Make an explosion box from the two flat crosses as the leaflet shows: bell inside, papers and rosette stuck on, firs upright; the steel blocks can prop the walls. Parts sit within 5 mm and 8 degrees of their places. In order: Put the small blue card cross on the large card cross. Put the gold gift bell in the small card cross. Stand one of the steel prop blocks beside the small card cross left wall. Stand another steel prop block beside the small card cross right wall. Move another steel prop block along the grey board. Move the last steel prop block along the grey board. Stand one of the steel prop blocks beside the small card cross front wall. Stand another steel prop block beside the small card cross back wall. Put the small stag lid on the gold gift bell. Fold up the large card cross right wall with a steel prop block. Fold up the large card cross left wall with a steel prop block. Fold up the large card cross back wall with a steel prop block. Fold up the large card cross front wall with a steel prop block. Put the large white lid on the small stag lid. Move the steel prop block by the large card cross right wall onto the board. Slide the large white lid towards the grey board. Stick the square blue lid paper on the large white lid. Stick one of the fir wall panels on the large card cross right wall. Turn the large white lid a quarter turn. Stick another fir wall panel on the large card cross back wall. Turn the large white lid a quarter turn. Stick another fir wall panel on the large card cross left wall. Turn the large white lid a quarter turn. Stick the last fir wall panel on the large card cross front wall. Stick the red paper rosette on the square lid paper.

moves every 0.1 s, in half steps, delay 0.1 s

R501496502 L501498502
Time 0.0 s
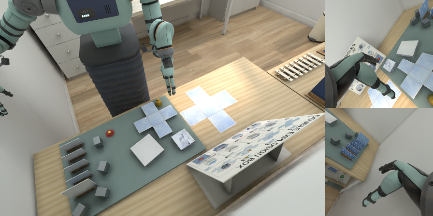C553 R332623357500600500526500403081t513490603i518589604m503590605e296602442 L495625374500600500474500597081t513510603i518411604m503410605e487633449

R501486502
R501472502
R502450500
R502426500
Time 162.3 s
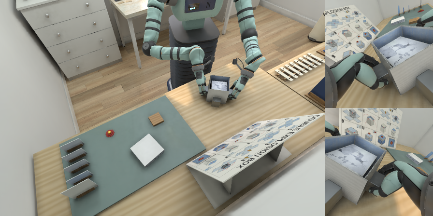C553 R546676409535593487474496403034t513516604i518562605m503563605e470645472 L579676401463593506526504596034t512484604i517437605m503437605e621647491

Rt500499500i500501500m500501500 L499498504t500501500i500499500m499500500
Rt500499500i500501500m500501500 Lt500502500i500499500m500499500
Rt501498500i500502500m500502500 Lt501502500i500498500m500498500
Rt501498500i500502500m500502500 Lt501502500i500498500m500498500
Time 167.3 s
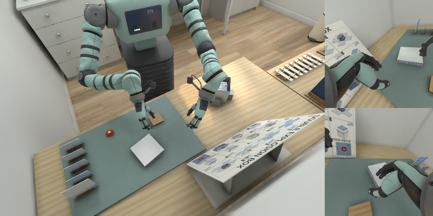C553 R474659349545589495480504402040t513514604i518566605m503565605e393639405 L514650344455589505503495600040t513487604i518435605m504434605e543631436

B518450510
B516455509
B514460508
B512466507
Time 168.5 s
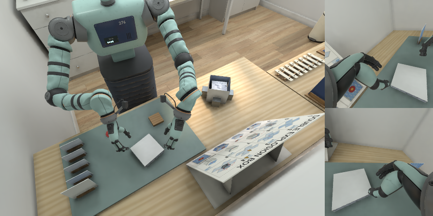C553 R451659327545589497486504401040t513514604i518566605m503565605e367639378 L492650324455589503497495600040t513487604i518435605m504434605e516631417

L494516501
L489534502
L489538504500502500500
L491532504
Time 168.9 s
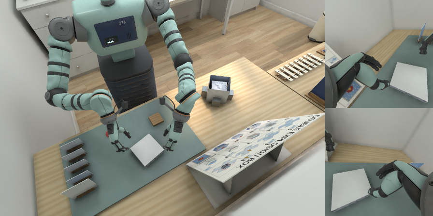C553 R451659326545589497486504401040t513514604i518566605m503565605e367639378 L490654324455589503497495600040t513487604i518435605m504434605e515632417

L495516503
L497502503
hold
hold
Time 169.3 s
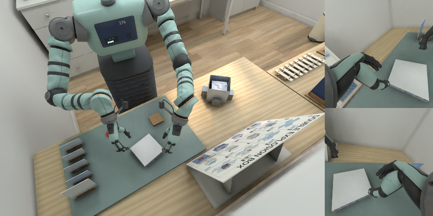C553 R451659327545589497486504401040t513514604i518566605m503565605e367639378 L489659324455589504498495600040t513487604i518435605m504434605e513634418

hold
R499514504 L499514504
R497532503 L497532503
R495548503500502500500 L495548503
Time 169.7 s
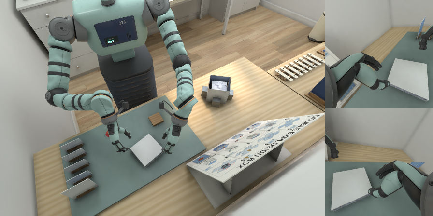C553 R451662327545589497486504401040t513514604i518566605m503565605e367639379 L489662324455589504498495600040t513487604i518435605m504434605e513634418

R495554503 L493556503
R499550504 L493548504
R501538504 L495538505
R501530504 L497530503
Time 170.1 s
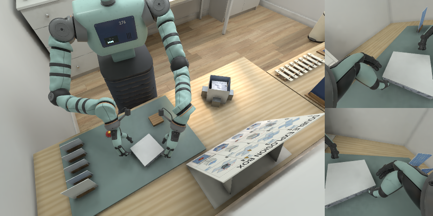C553 R450673327545589497485504401040t513513604i518566605m503566605e366643382 L488673324455589504498495600040t513487604i518435605m504434605e511637420

R503522503 L497522503
R501512502 L497510503
hold
hold
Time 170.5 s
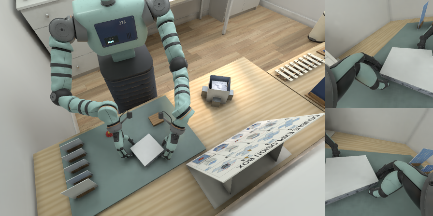C553 R451678327545589497485504401040t513513604i518566605m504565605e367645384 L487678324455589503498495600040t513487604i518435605m504435605e509638420

hold
R504498501 L495498503
R508498500 L491498502
R512496501 L489498504
R512496501 L489498504
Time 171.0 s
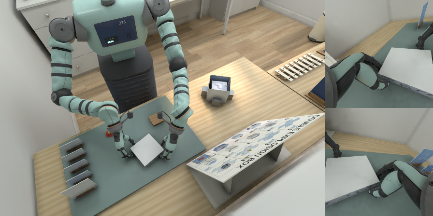C553 R452678327545589497485504401039t513513604i518566605m503565605e367645383 L486678324455589503498495600040t513487604i518435605m504435605e509639420

R512498501 L489498504m500499500
R510498502 L489498504500500502500
Rm500501501
hold
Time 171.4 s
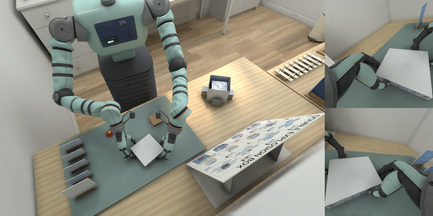C553 R454678327545589497485504401040t512513604i518566605m503565605e370645383 L484678325455589503498496600041t512487604i517434605m503435605e508639420

Ri500499500 Lt501499500
Rt502500500 Li501501500
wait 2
R501498502500500498500
R501494502t503501501e501494494 L495494503
R501486502m500502500e502490492 L495484503
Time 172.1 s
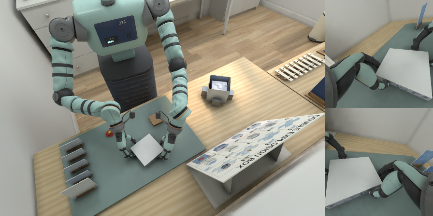C553 R454677327545589497485504401041t511512604i517566605m503565606e369645383 L484678325455589503498496600041t512487604i518434605m503435605e508639420

R501478502i501499500m500501500 L498476501
R501470502t504502500m500500499 L499470504i501502500
R501460502 L497458503t502499501e517486496
R503440503m500499500 L498440501e525478491
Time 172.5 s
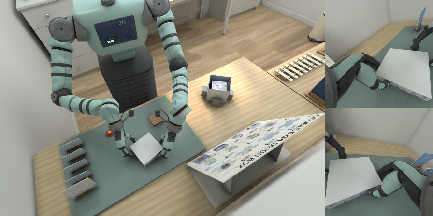C553 R454673327545589497485505401041t512512605i518566605m503566605e369644382 L484673325455589503498495600041t512487604i518434605m503434605e509639420

R503426503t504502500 L497426503
R501420504 L495420505
R495422505500496500500i500498500 L491422510500496500500
R487432505500486500500 L482432523500486500500t503499500
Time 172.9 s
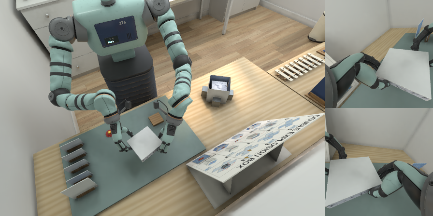C553 R453658327546589497485504401041t512512605i518566605m503566605e370640379 L484658325455589503497496600041t512487605i518434605m503434605e514635419

R481446504500476500500t504502500e471468483 L474448533500478500500i500503500
R476464507500472500500 L469466538500474500500t503499499
R478476507500474500500 L469476536500474502500
R484486507500480500500t505503499 L475486529500480502500
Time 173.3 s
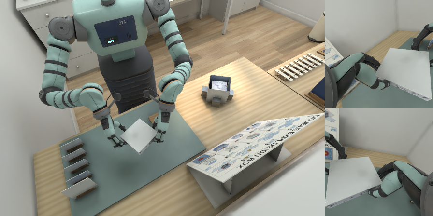C553 R449649328545589504502504400041t512512605i518566605m503566605e364635376 L479649331456589495480496598041t512487605i518434605m503434605e516637422

R491490504500488500500 L483492519500488502500
R497494503500494498500 L491494510t503498500
hold
R503496503500500500500
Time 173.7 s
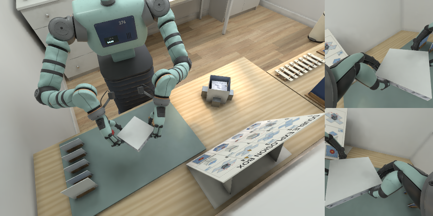C553 R447647329545589508510504401041t513513604i518566605m503566605e360633376 L477648334455589491472496596041t513487604i518434605m503434605e515640424

hold
R503496505
hold
Li501503500 B500501501
Rt505503501 B499503502
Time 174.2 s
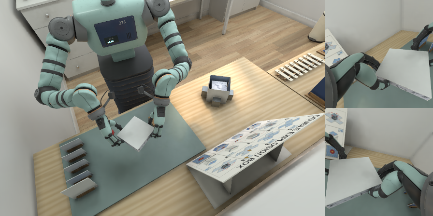C553 R447647329545589508510504401041t513513604i518566605m503566605e360633376 L477647334455589491473496596041t513487604i518434605m503434605e515640424

B499504503
B498506504
Ri500497499 Li500504500 B498507505
Lt502498501 B498508505
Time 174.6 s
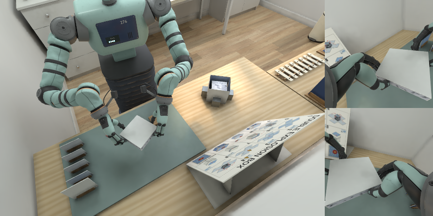C553 R450647330545589509511504401041t513513605i518566605m503566605e362633377 L480648336456589491472496596041t513487604i518434606m503434605e517640425

Rt505504500 B497509505
Li501504499 B497509506
Lt503498500 B497509507
Ri500498500 B497510507
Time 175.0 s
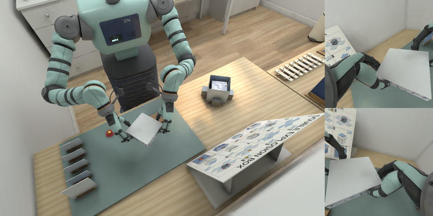C553 R456647333544589510513504401041t513513605i518566605m503566605e367633378 L486647340456589490470496595041t512487605i518434605m503434605e521640429

B498510506
Rt505504499 B498509506
B498508505
B498507504
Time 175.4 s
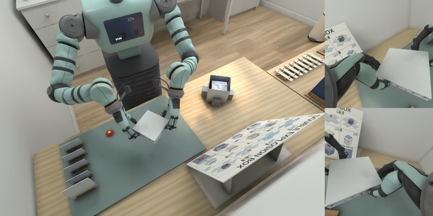C553 R462647336544589510515504401040t513513605i518566605m503566605e372633379 L492648343456589489468496595041t512487605i518434605m503434605e525640434

Ri500497501 B498506504
B498505504
Lt503497499i500504500 B499503502
hold
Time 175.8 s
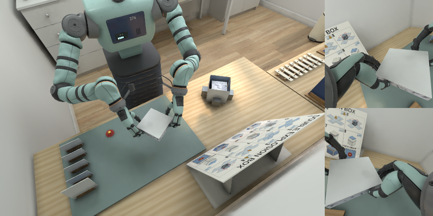C553 R466647338544589511516504401040t513513604i518566606m503566605e376633380 L496647346456589489467496594041t513487605i518434605m503434605e528640437

B500501501
Ri500497499 Li500504500 B499502501
B499503502
Rt505504500 B499504503
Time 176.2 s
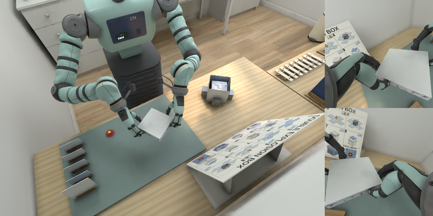C553 R466648338544589511516504401040t513513604i518566606m503566605e377633380 L496648346456589489467496594040t513487604i517434605m503434605e529640437

B499506504
Ri500496500 B498507504
B497508505
B497509506
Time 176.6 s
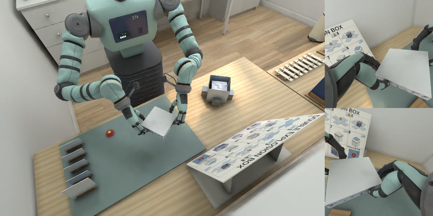C553 R470647340544589512517504402040t513513604i518566605m503566605e380633381 L500648348456589488466496594040t513487604i517434605m503434605e531640440

Rt505503501 Lt503498501 B498509506
Ri500496499 B498509506
B497510507
Rt505504500 B497510507
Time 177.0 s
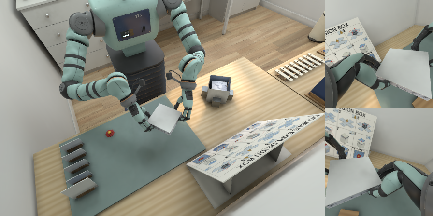C553 R476647344544589512519504402041t513512605i517565605m503566605e385633383 L506648352456589487464496593041t513487605i517434605m503434605e535640444

L497496503500500500500 B497509506
Ri501497500 Li501504500 B497509505
Li501504499 B498508505
Rt505504499i501497500 Lt503497499 B498507505
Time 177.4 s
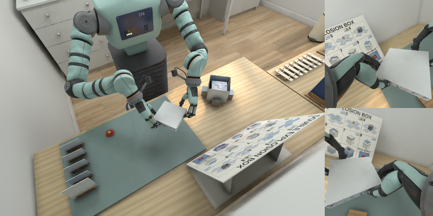C553 R482647347543589513521504402040t513513605i518565605m503566605e390633385 L512648356457589486462496592041t513487605i518434606m503434605e539640449

Ri500497500 B498505504
Rt505504499 L496496501 B499504503
Li501504500 B500503502
hold
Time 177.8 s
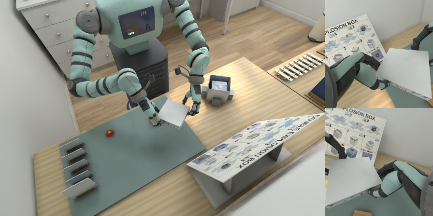C553 R486647349543589514522504403040t513513604i518566605m503566605e393633386 L515647359457589486461496592040t513487604i518434605m503434605e542640451

hold
B499502501
B499504502
B499505503
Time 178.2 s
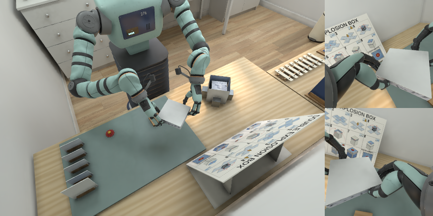C553 R486648349543589514522504403040t513513604i518566605m503566605e394633386 L516648359457589486461496592040t513487604i518434605m503434605e542640452

Li500505500 B498506504
Lt503498500 B497507505
B498508505
B498508506
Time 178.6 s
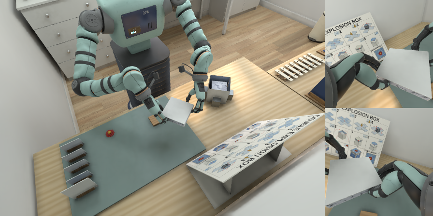C553 R491647352543589514524504403040t513513604i518566605m503566605e397633387 L520648362457589485460496591040t513487604i518434605m503434605e545640455

Lt503497501 B497509506
B497510506
B497510506
B497509507
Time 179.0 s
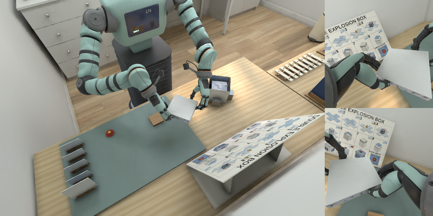C553 R496647356543589515525504403040t513513604i518566605m503566605e402633389 L525648366458589485458496591041t513487605i518435606m503434605e548640460

Rt505504500 B497509506
B498508505
Ri500496499 Lt503497499i500504499 B498507505
B498507505
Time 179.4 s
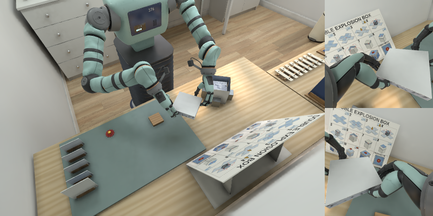C553 R501647360542589516527504404040t513513604i518566605m503566605e407633391 L530647370458589484456496590041t513487605i518435606m503434605e552640464

B499506503
B499504502
Ri500497500
hold
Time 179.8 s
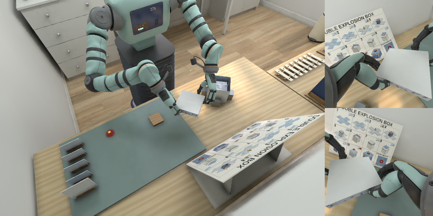C553 R505647362542589516528504404040t513513604i518565605m503566605e410633392 L533648373458589483456496589041t513487604i518435605m503434605e554640467

B500501501
B499502502
Lt503496500i501504500 B499504503
B499505503
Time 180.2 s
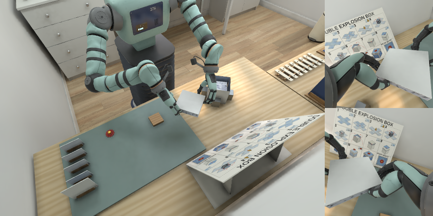C553 R505647362542589517528504404040t513513604i518566605m503566605e411633392 L534648373458589483455496589041t513487604i517435605m503434605e555640468

B498506504
Li500504500 B498508505
B498509506
Rt505504501 B497509506
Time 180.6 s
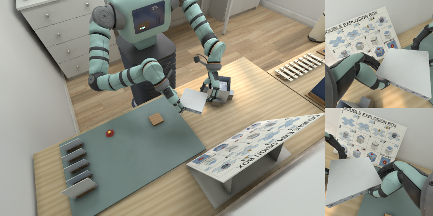C553 R509647365542589517530504405040t513513604i518566605m503566605e414633394 L538647377458589483454496589040t513487604i518434605m503434605e557640471

B497509506
Ri500496500 Lt503497500 B497510506
B497510506
Lt503498500 B497509506
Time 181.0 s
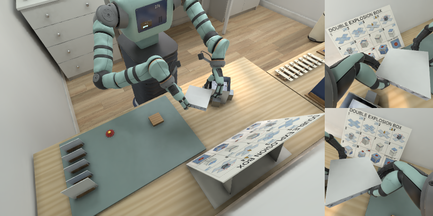C553 R515647369542589518532504405040t513513605i518566605m503566605e419633396 L543648381459589482452496588040t512487604i518434605m503434605e561640476

Rt504504499 Li501505500 B498509506
B498508506
B498507505
B498506504
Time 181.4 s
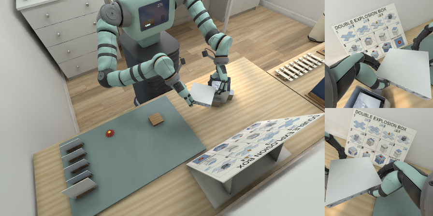C553 R520647373541589519533504406040t513513605i518566605m503566605e424633398 L548648386459589481451496587040t513487604i518434606m503434605e564640481

B498505503
Li500505499 B499504503
hold
hold
